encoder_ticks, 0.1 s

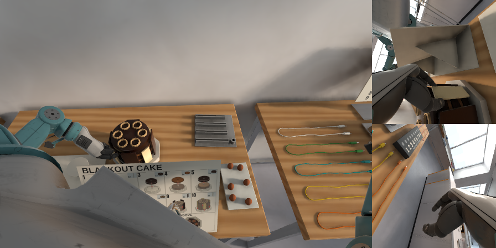R joints 37 0 6 65 -52 -112 54, 438 -384 1085, -47 -8 -88, 12 -99 3, 24, tips 15 20 124, 15 74 125, 7 43 74. L joints -28 39 30 85 94 -85 -144, 232 459 998, 49 -10 -87, 18 98 -1, 19, tips 15 -24 124, 15 -71 125, 7 -44 63. Torso joints 557. Base. Head 31 52. Camera 80 38 1608, 53 31 -79, 51 -86 0
2474,2043,2116,2782,1457,774,2664,24,15,20,124,15,74,125,7,43,74,1730,2489,2386,3018,3113,1082,408,19,15,-24,124,15,-71,125,7,-44,63,557,0,0,2048,2398,2640

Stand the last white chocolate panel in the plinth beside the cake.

2474,2043,2116,2782,1457,774,2665,24,15,20,124,15,74,125,7,43,74,1736,2489,2382,3015,3111,1083,409,4,16,-40,120,17,-55,121,7,-44,63,557,0,0,2048,2397,2640
